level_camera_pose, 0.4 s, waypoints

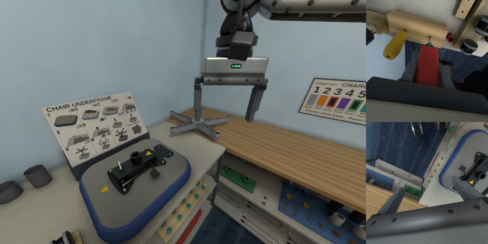R 95 117 261, 0 100 0, -100 0 3, 110. L -688 346 23, -23 94 -26, 75 0 -66, 42. Base. Head 2 27. Camera 548, 0 46 89, 100 0 0
R524529315500600500400500503110 L328587256477594474575500434042 B500500500 E500500

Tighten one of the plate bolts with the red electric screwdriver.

L333572261474594478564500423032
